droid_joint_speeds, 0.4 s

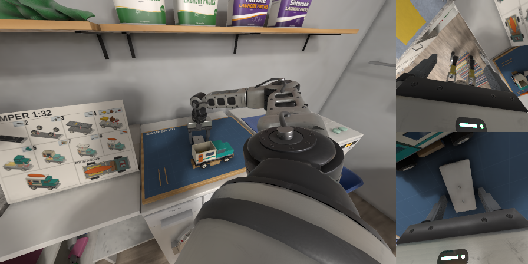R joints 71 88 -86 92 -91 75 50, 357 -519 42, -1 0 -100, 72 69 0, 74. L joints 133 21 -113 79 -51 94 -129, 457 102 344, 0 0 -100, 0 -100 0, 110. Torso joints 430. Base. Head -58 36. Camera 86 -74 469, 43 -69 -59, -85 -53 0

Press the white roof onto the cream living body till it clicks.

[-0.02, 0.00, -0.01, 0.00, -0.01, -0.04, 0.00, 0.64, 0.00, 0.00, 0.00, 0.00, 0.00, 0.00, 0.00, 0.00, 0.000, 0.000, 0.000, 0.000, 0.00, 0.00]
